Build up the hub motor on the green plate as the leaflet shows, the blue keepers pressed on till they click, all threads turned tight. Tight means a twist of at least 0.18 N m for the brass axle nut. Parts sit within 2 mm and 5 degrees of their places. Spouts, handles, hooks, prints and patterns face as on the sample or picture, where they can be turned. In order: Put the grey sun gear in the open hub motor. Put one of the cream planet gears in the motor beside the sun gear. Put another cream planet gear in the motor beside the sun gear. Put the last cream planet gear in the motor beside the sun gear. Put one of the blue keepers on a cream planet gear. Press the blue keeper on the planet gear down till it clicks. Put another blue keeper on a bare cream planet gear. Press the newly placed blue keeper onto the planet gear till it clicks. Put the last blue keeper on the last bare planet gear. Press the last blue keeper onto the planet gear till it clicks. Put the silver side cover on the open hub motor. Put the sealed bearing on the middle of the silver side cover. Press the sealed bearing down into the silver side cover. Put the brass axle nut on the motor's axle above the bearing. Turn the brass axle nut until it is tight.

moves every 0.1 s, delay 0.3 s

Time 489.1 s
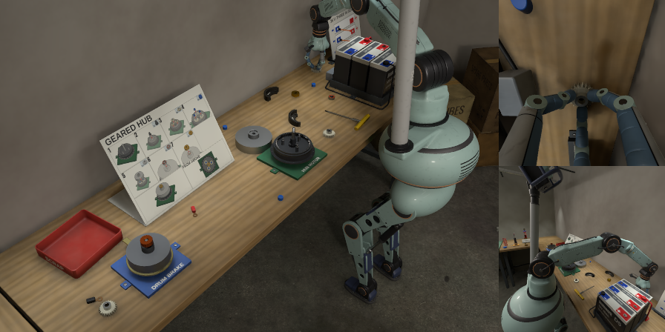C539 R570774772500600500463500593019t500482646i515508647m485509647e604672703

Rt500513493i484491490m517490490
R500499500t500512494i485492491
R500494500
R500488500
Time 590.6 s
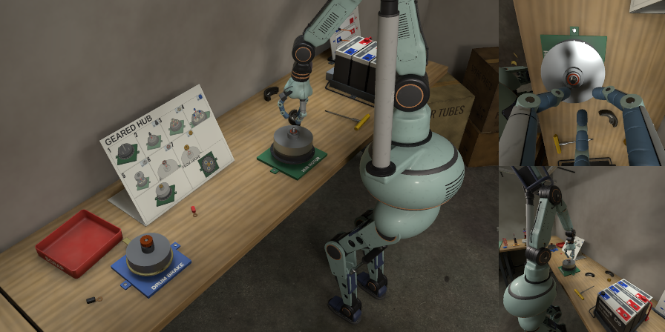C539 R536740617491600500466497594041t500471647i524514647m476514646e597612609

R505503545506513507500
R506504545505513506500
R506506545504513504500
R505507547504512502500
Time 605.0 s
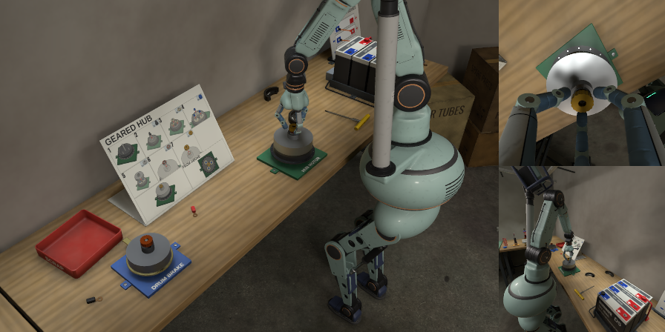C539 R535747609501600499597499476040t500472646i525514646m476514646e586616608

hold
R500500500500502500500i496498500
R500500500500504500500t500504500i496498500m504498500
R500500500500512500500t500506498i491495497m508495497
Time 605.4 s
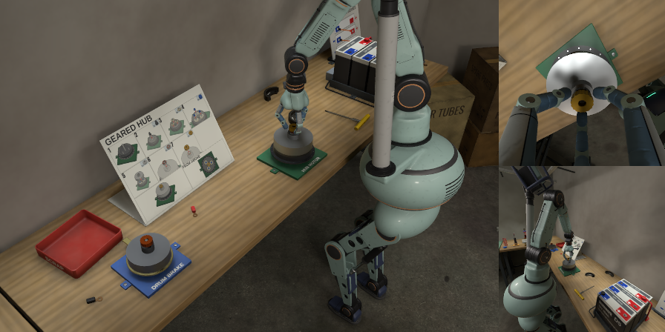C539 R535747609501600499597499475037t500474646i523513647m477514646e586616608

R500500500500523500500t500514494i481489490m518489490
R500500500501535500500t500518491i476487485m522486486
R500500500501545500500t500515493i479489488m519488489
R500500500501550500500
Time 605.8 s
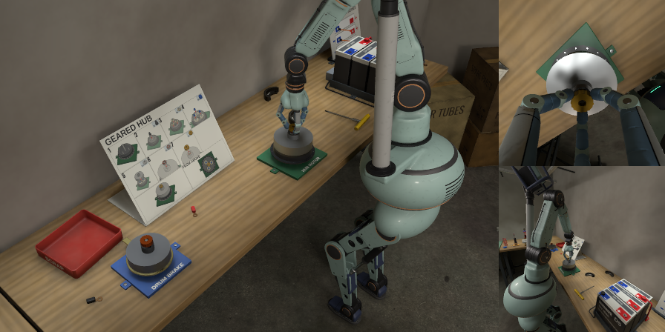C539 R535747609501600499593499462029t500478646i520511647m481512646e586616608

R500499500500552499500t500516493i479489488m520488489
R500499500500551499500
R500500500501551500500
R500500500501551500500
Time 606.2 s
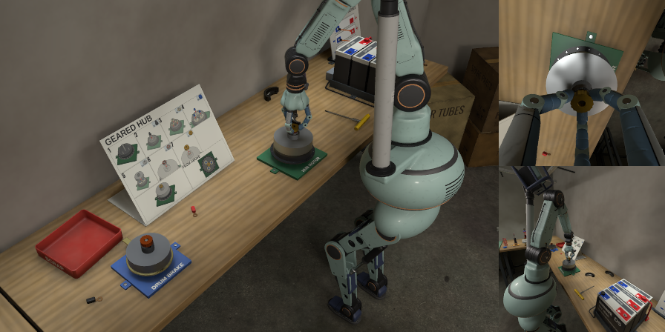C539 R535747609501600500556499417027t500479645i519510646m482511645e586616608

R500499500501551499500t500515493i480490489m518488490
R500499500501551499500
R500500500501551500500
R500500500501551500500
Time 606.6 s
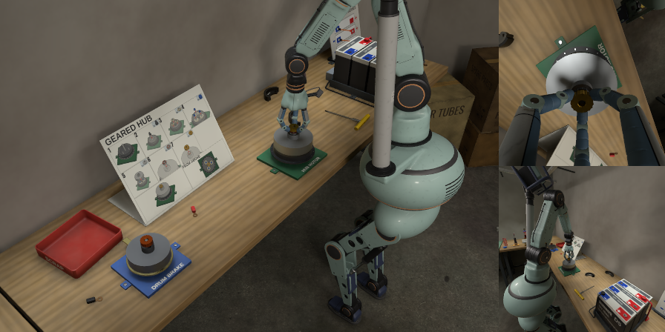C539 R535747609501600499482499402027t500479645i519510646m482511645e586616609

R500499500500551500500
R500500500500551500500
R500500500501552499500
R500499500501551499500
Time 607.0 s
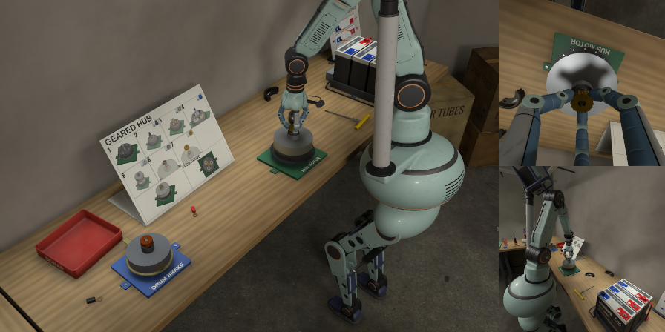C539 R535747609501600500419501442027t500479645i519511646m482511645e586616608

R500500500501551500500
R500500500501551500500
R500499500500551499500
R500500500500551499500
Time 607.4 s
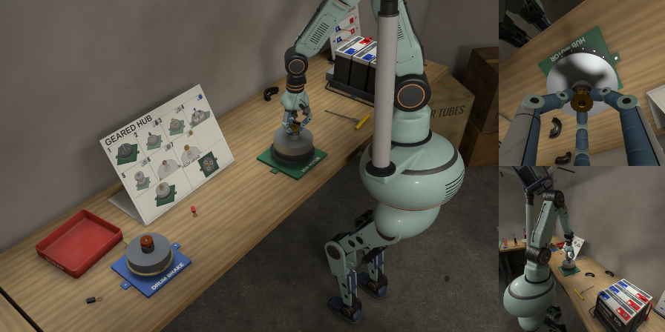C539 R535747609501600499403501525027t500478646i519510646m482511645e586616609

R500500500501551500500
R500499500501551500500
R500500500501551500500
R500500500501551499500
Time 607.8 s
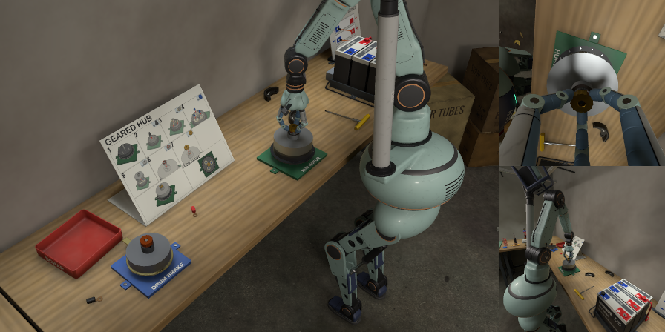C539 R535748609501600499449502586027t500478646i519511646m481511645e586616609

R500499500501551499500
R500500500501551500500
R500500500501551500500
R500499500501551500500
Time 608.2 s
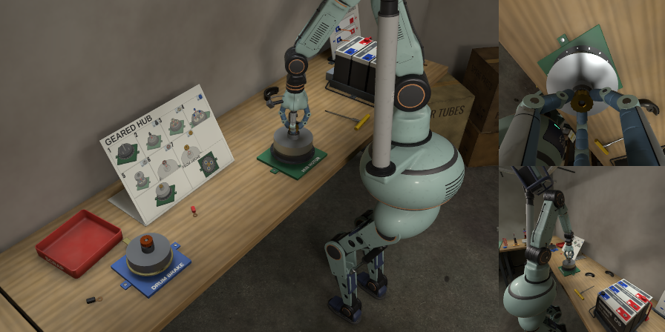C539 R535748609501600499523500597027t500479645i519511646m481511645e586616609

R500500500501549499500
R500500500500541500500
R500499500500529500500t500511495i485492493m514491493
R500499500501516500500t500504499i495497498m505497498
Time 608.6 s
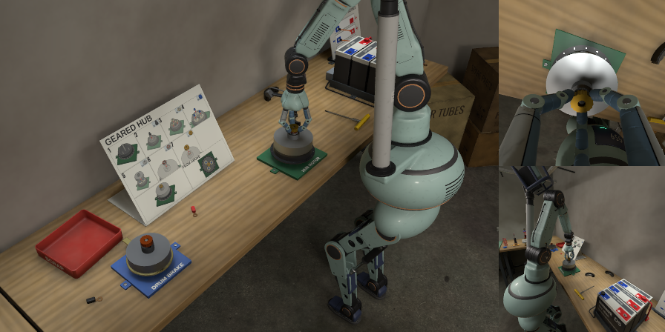C539 R535748609501600499585499553027t500479645i519511646m481511645e586616609

R500500500501506500500t500499500i501500500m499500500
R500500500500502500500t500497500i503502500m497501500
Rt500496500m497501500
R500500500500490500500
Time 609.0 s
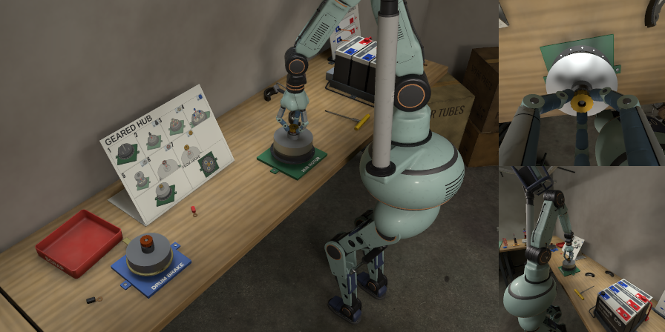C539 R535748609501600499598499520028t500478646i519511646m481511646e586616609

R500500500499478500500i502501500m499501500
R500500500499464500500t500499500i502501500m498501500
R500500500499453500500t500498500
R500500500499450500500i502501501
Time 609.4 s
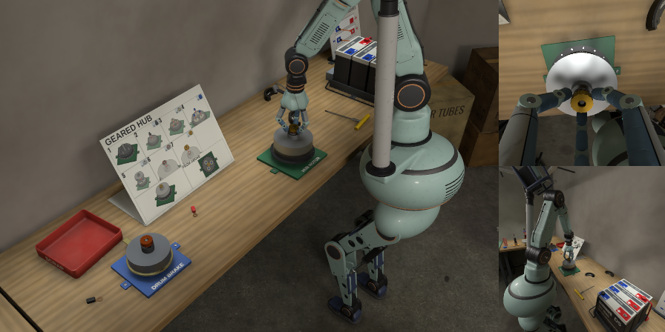C539 R535747609501600499596499528035t500474646i522513646m478513646e586616609

R500500500499449500500m499501501
R500500500499448501500t500499501
R500500500499448501500
R500500500499449500500
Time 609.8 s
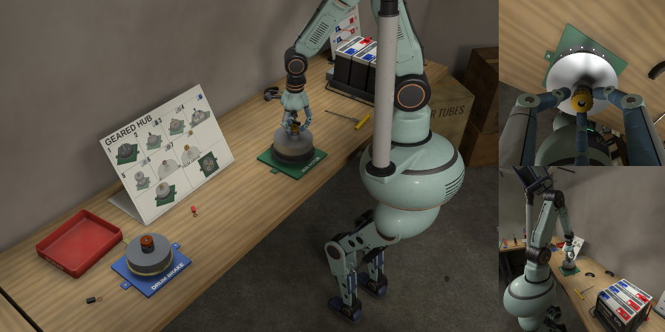C539 R535747609501600499564500577039t500472646i524514646m476513646e586616609

R500500500499449500500
R500500500499448501500
R500500500499448501500
R500500500499448500500
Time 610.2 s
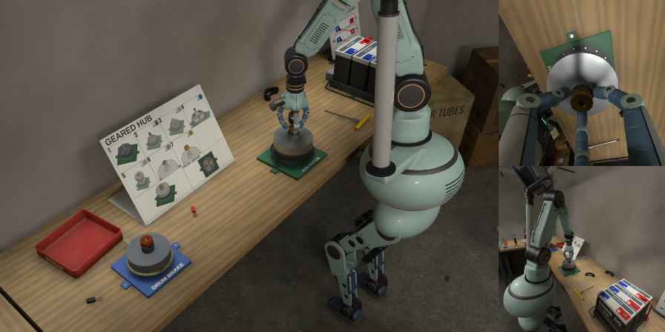C539 R535747609502600499481501598041t500471647i525514647m476514647e586616609

R500500500499448500500
R500500500499448500500
R500500500499449501500
R500500500499449501500
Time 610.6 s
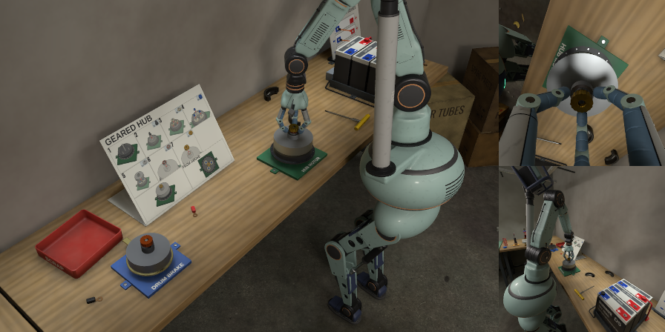C539 R535747609501600499423502564041t500471647i525514647m476514647e586616609

R500500500500449500500
R500500500500449500500
R500500500499448500500
R500500500499448500500
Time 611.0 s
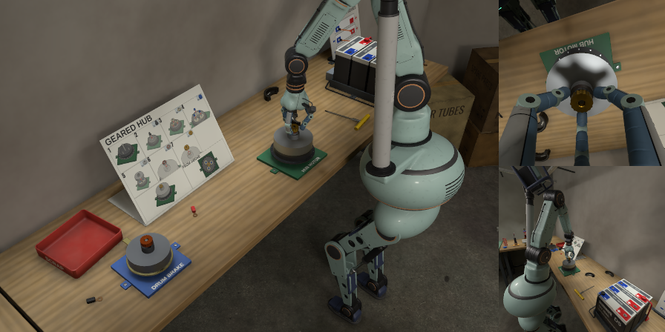C539 R535747609501600499402501482041t500471647i525514647m476514647e586616609

R500500500499448501500
R500500500499449501500
R500500500499449500500
R500500500499449500500
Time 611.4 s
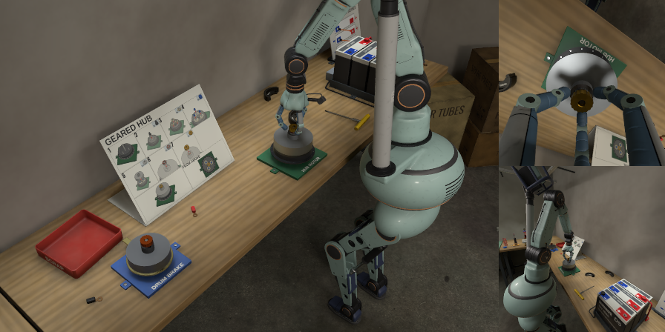C539 R535747609501600499444500417041t500471647i525514647m476514647e586616609

R500500500499448500500
R500500500499448501500
R500500500499449501500
R500500500500449500500
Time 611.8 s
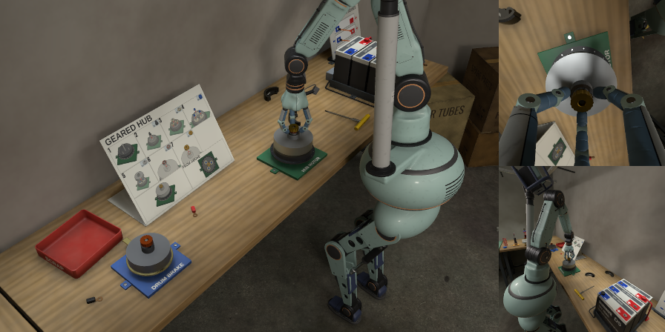C539 R535747609501600499518499402041t500471647i525514647m476514647e586616609

R500500500500451500500
R500500500499460501500
R500500500499471501500
R500500500500484500500
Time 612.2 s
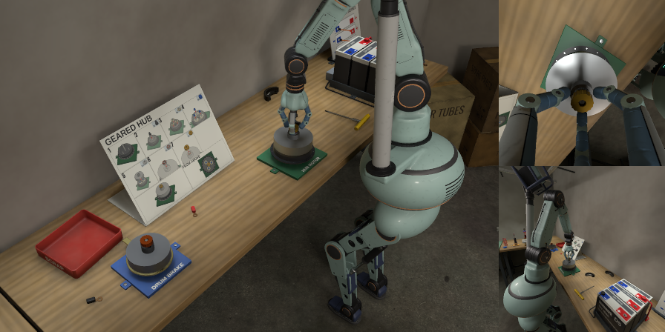C539 R535747609502600500582498443041t500471647i525514647m476514647e586616609

R500500500
hold
hold
Rt500506500i495497500m505497500
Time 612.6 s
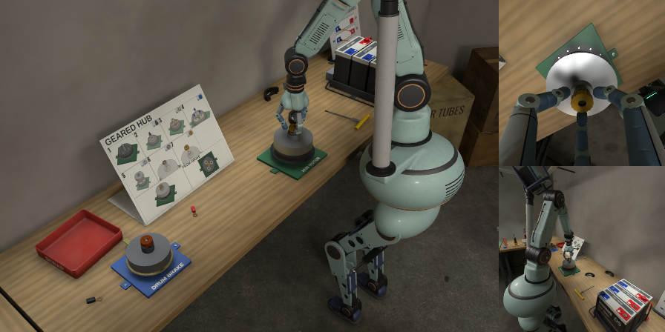C539 R535747609501600499597499476041t500471647i525514647m476514647e586616609

R500500500500502500500
Rt500506500i495497500m505497500
R500500500500504500500t500504498i495497498m505497498
R500500500500512500500t500508496i489494495m510494495
R500500500500522500500t500511495i486492493m514492493
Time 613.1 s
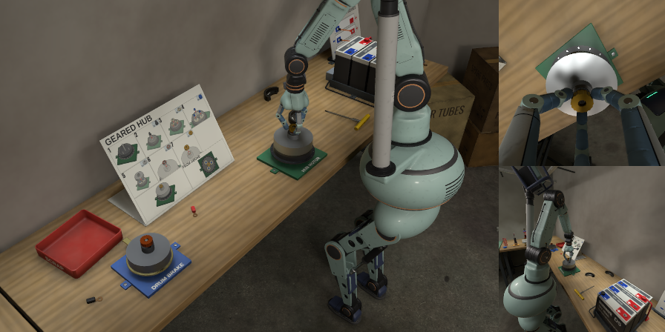C539 R535747609501600499597499475032t500476647i521512647m479512647e586616609

R500500500501535500500t500510496i487493494m512492494
R500499500501546500500t500511496i485492493m514491493
R500499500501550500500
R500500500501551499500
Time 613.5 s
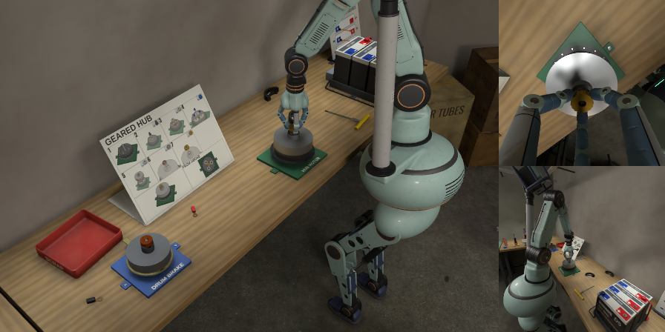C539 R535748609501600499587499451028t500478646i520511646m481512646e586616609

R500500500500551499500i485493493m513491493
R500499500500550500500
R500499500501551500500t500510496i486494494m511492494
R500500500501551499500t500509496
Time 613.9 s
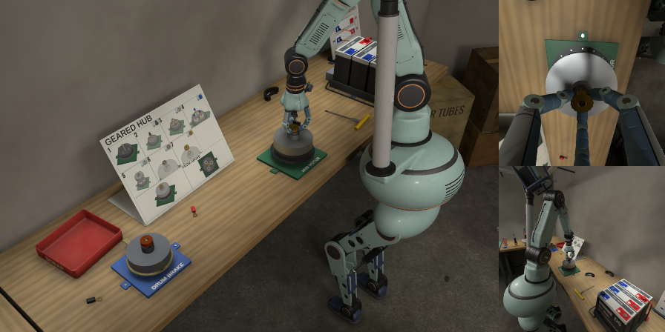C539 R535748609501600499530499405028t500478646i520510646m482511646e586616609

R500500500501551499500i487495494
R500499500501552500500m511492495
R500499500501551500500
R500500500501551500500
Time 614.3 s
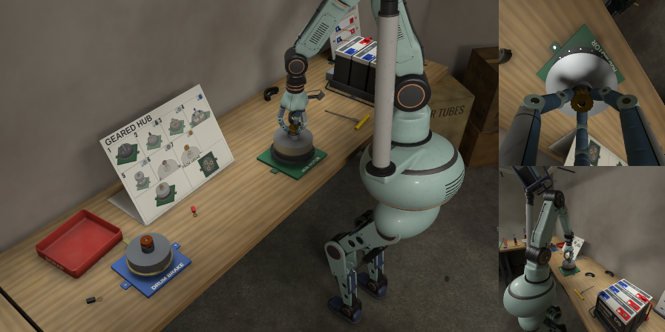C539 R535748609501600499464500407028t500478646i519510646m481511646e586616609

R500500500501551499500
R500499500500550499500
R500500500500551500500
R500500500501551500500
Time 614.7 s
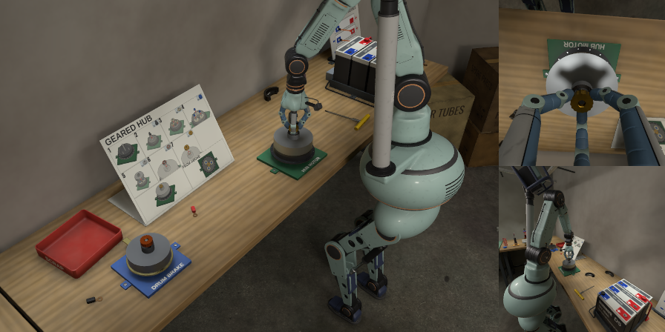C539 R535748609501600500409501459028t500478646i519511646m481511646e586616609

R500499500501551499500
R500500500501551499500t500510496i487494494m512492494
R500500500501551500500
R500499500501551500500
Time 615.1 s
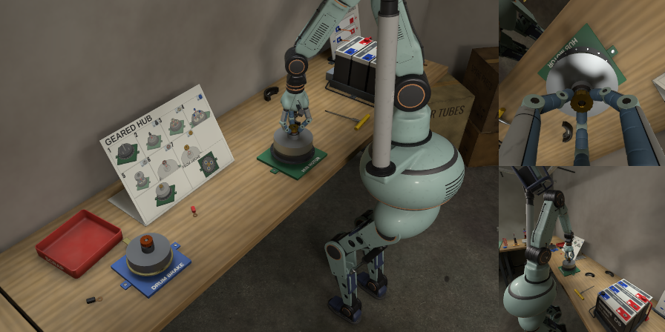C539 R535748609501600499406501535028t500478646i519511646m481511646e586616609

R500499500501551500500
R500500500501551500500
R500500500501551500500
R500499500500551500500
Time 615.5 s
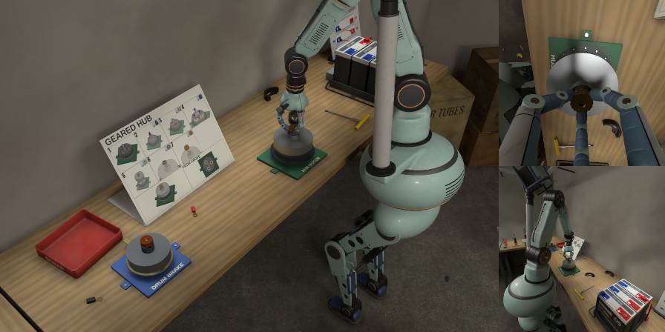C539 R535748609501600499457501590028t500478646i519511646m481511646e586616609

R500499500500551500500
R500500500501551499500
R500500500501551499500
R500499500501549500500
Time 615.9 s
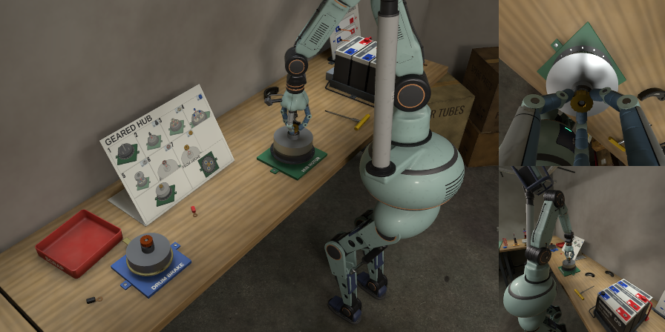C539 R535748609501600499541501591028t500478646i519511646m481511646e586616609

R500499500501540500500
R500500500501529500500t500507497i491495496m510494495
R500500500500516500500t500503499i497498499m503498499
R500499500500507500500t500499500i501501500m499500500
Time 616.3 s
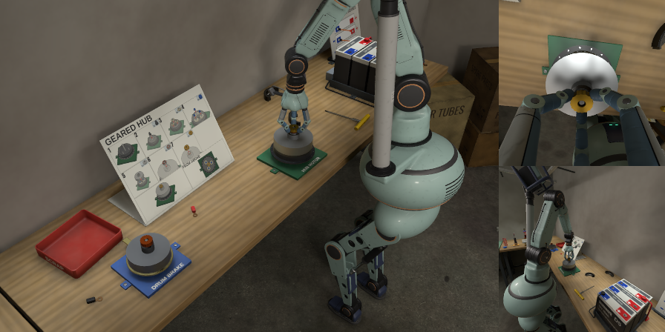C539 R535748609501600499592500539028t500478646i519511646m481511646e586616609

Rt500497500i502502500m497501500
Rt500495500i503502500m496502500
R500500500500490500500i503502500
R500500500500478500500
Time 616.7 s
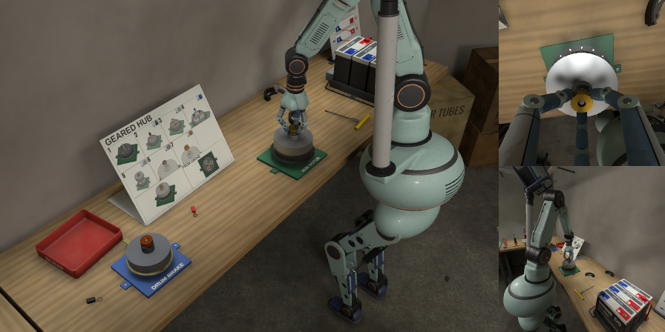C539 R535748609501600499598499518031t500477646i520511646m480512647e586616609

R500500500499464500500i502501500
R500500500499454500500m499501500
R500500500499449500500
R500500500499448500500t500499500
